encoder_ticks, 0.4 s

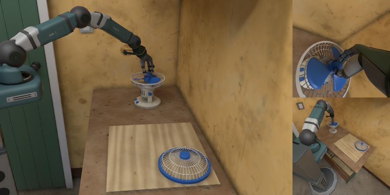R joints -10 64 59 21 -16, 794 134 201, 3 -16 -99, 92 39 -3, 28, tips 14 26 124, 24 69 125, 6 69 124. Torso joints 778. Base. Camera -33 -1189 777, 47 77 -43, 85 -52 1
1935,2776,2722,2283,1865,28,14,26,124,24,69,125,6,69,124,778,0,0,2048

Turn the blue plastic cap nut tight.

1914,2721,2910,1999,1479,23,16,23,124,24,58,125,6,59,125,778,0,0,2048
